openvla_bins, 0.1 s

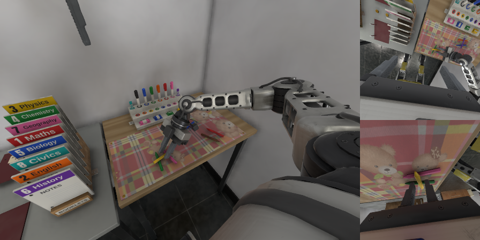R -60 126 515, -44 87 22, 67 48 -57, 25. L -220 -125 209, 0 77 64, 81 -37 45, 110. Base. Head -36 40. Camera 459, 0 -77 -64

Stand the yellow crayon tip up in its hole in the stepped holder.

128 128 128 128 128 128 57 128 128 128 128 128 128 255 128 128 128 128 128
